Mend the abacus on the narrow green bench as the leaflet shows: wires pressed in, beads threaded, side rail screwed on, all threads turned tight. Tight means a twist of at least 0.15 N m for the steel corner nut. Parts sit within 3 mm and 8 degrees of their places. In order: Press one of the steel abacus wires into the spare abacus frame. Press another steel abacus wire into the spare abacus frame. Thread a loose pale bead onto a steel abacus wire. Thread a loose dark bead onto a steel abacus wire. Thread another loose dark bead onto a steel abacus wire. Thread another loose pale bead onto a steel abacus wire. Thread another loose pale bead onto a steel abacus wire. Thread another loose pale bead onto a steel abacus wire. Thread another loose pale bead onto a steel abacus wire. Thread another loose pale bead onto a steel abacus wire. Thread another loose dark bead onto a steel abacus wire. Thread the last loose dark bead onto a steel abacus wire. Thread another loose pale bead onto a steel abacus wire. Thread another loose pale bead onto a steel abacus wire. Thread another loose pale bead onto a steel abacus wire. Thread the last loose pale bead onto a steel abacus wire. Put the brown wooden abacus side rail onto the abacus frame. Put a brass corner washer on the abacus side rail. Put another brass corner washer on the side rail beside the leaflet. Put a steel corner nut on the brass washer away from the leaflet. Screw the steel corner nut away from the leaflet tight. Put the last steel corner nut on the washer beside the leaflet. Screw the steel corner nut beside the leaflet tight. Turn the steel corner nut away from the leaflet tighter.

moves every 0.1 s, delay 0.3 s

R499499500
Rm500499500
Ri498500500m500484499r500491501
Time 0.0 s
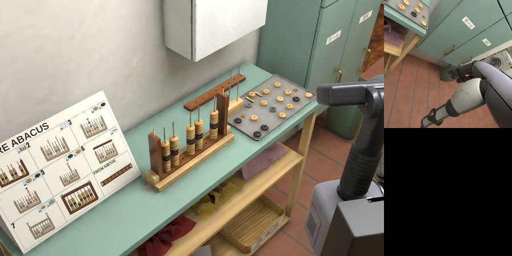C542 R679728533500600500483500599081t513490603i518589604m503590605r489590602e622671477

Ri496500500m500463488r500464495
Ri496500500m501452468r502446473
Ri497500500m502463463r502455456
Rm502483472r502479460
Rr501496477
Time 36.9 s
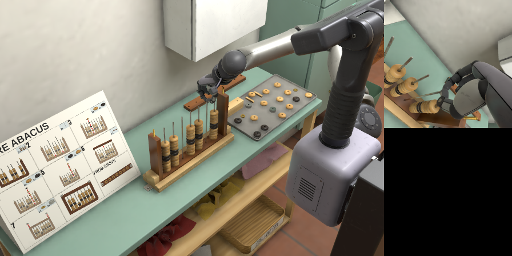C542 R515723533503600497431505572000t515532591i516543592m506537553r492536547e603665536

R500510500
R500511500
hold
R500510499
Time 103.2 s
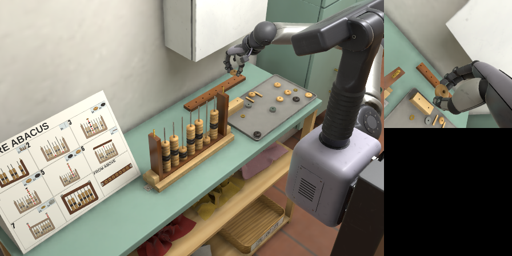C542 R535710558500600500431500572021t513522604i519555605m505557605r491535550e627668534

R466510456
R471519461
R476521468
R483518477
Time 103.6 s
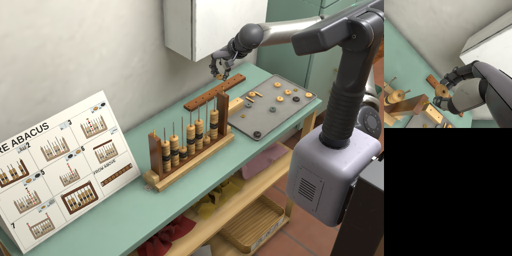C542 R523708543500600500431500572021t513522604i519555605m505557605r491535550e615660533

R489513485
R494506492
R498502496
hold
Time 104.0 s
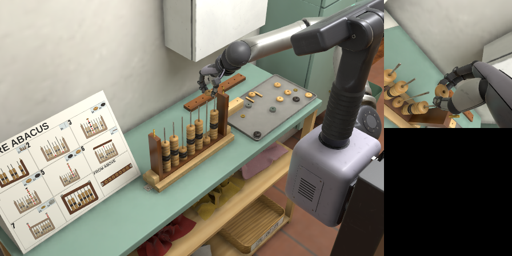C542 R516715534500600500431500572021t513522604i519555605m505557605r491535550e606658532

hold
R500503498e499504502
R500506497e499505503
R500509497
R500508498
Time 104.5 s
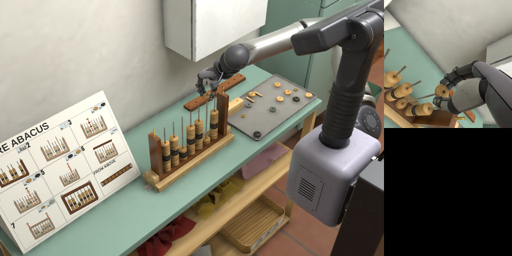C542 R515715533500600500431500572021t513522604i519555605m505557605r491535550e605659532

R500508498
R500508498
R500509498
R499510499
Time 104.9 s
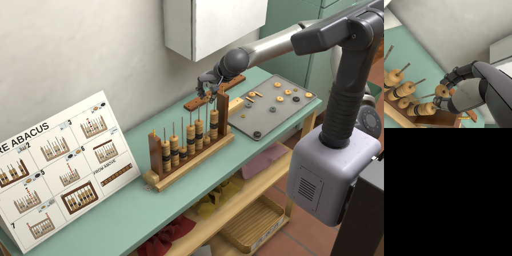C542 R515719532500600500431500572021t513522604i519555605m505557605r491535550e604660533

R499510499
R500510499t501504499i500498499
R500508499t500501500i500499500m500499500
Rt500499500i500501500m500501500
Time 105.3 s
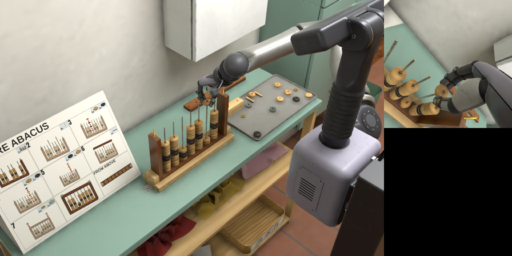C542 R515722532500600500431500572021t512522604i519555605m505557605r491535550e603661533

R500497499t500498500i500503500m500503500
R500489499t500497500i500504500m500504500
R501479500t500496500i500505500m500505500
R503473502t500495500i500506500m500504500r500499503
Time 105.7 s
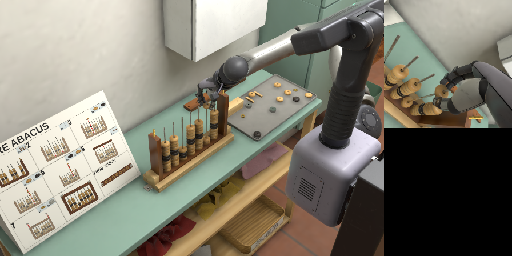C542 R515724532500600500431500572024t512521605i520557605m505558605r491535550e603661534

R509475508r500499504e516498500
R517482516r500499504
R527491526r500500503
R536497535
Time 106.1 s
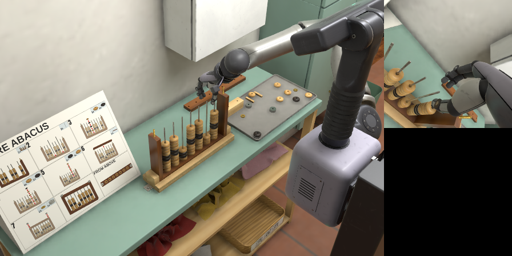C542 R516716534500600500431500572034t512516605i520563605m505563605r491534552e606659533

R542504540
R546509543e549529504
R546516543
R546522542r500500501
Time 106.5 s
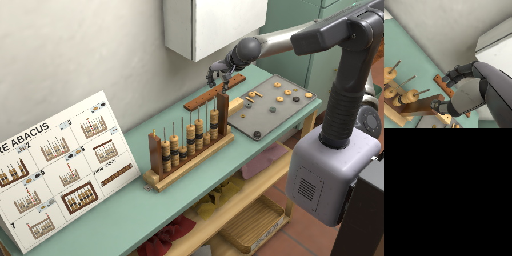C542 R528715545500600500431500572035t512515605i520564605m505563605r491534555e620664534

R544528539
R543532537
R542535536
R541537536
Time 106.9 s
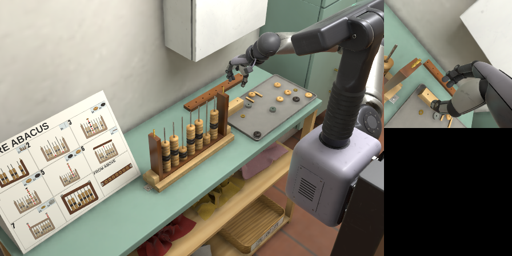C542 R545722560500600500430500572036t512515605i520564605m505563605r491534555e636676534

R541538535
R541538535
R541538535
R541538535
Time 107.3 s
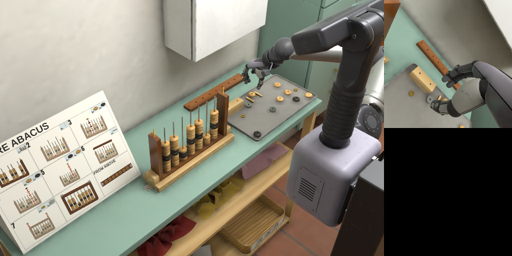C542 R560735573500600500430500572036t512515605i520564605m505563605r491534556e647686531

R541538535
R540537534
R537533532
R531528527
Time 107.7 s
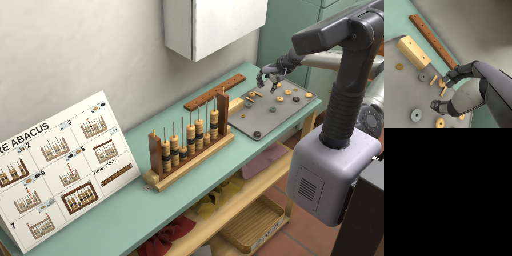C542 R575749586500600500430500572036t512515605i520564605m505563605r491534556e652693528

R523520520
R515512513
R507505506
R503502502
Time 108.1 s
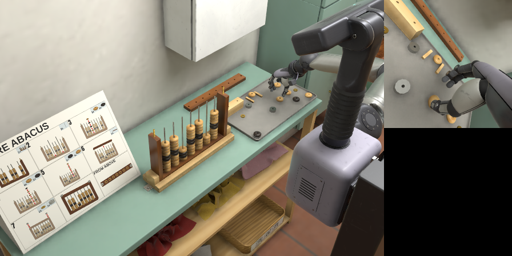C542 R587760596500600500431500572036t512515605i520564605m505563605r491534556e652694528

hold
hold
R499499499
hold
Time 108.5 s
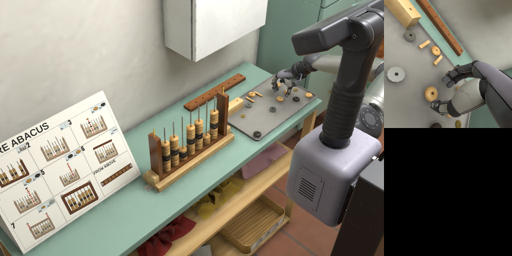C542 R589762598500600500431500572036t512515605i520564605m505563605r491534556e652694528

hold
hold
R498499498
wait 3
R500503500
R500507500
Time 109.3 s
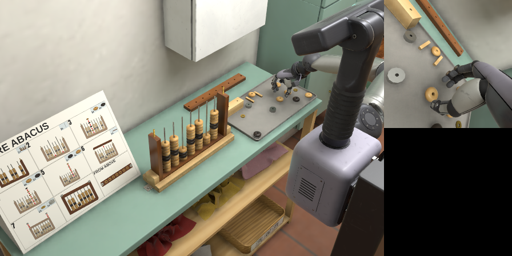C542 R588761598500600500431500572036t512515605i520564605m505563605r491534556e652694528

R499513500
R499517501
R499516500
R500513500
hold
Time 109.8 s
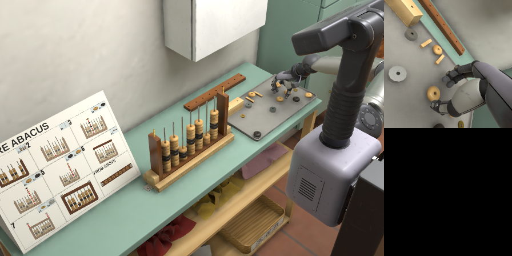C542 R588765598500600500431500572036t512515605i520564605m505563605r491534556e650693530

hold
hold
Rt500504500i500496500m500496500
Rt500505500i500495500m500495500
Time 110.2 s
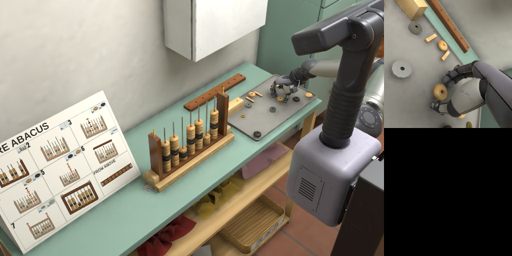C542 R588769599500600500431500572036t512515605i520564605m505563605r491534556e648693531

Rt500505500i500495500m500495500
R499500499t500505500i500495500m500495500
Rt500501500i500499500m500499500
Rt501506499i500497499m500497499r500500498
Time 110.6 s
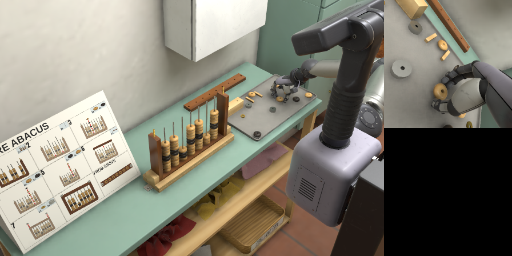C542 R588769598500600500431500572028t512519605i520560605m505559605r491534556e648693531

R500499499i500497499
R500495499m500497499r500500497
R499489499t500505499
R498478498r500500498
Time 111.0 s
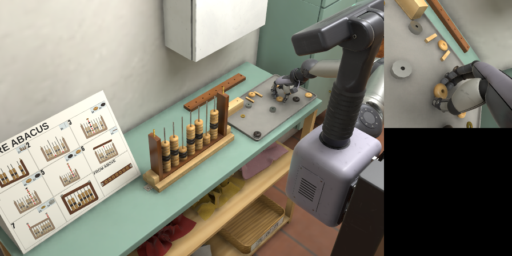C542 R588769598500600500431500572023t513521604i520557605m505556605r491534554e648693531

R495469496t500505499r500500498
R490465490r500500498
R483465484
R475465477r500501498
